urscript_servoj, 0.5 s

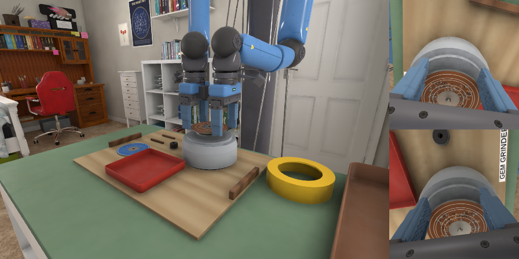R joints -37 14 83 0 -98 -56, 432 51 119, 0 -1 -100, -100 -5 0, 74. L joints -10 -1 101 0 -101 -77, 426 157 119, 0 1 -100, 100 6 0, 75. Torso joints 818. Base. Camera 905 463 295, -71 -63 -31, -65 76 -2
servoj([-0.6527, 0.2430, 1.4539, -0.0071, -1.7020, -0.9726]) # right
rq_move(53) # right
servoj([-0.1722, -0.0109, 1.7710, -0.0076, -1.7652, -1.3388]) # left
rq_move(52) # left
set_torso([0.818])
set_base([0.000, 0.000, 0.0000])

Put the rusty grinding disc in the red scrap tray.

servoj([-0.5489, 0.3227, 1.3957, 0.0022, -1.7170, -1.0747]) # right
rq_move(55) # right
servoj([-0.2094, 0.1425, 1.6436, 0.0041, -1.7888, -1.3081]) # left
rq_move(55) # left
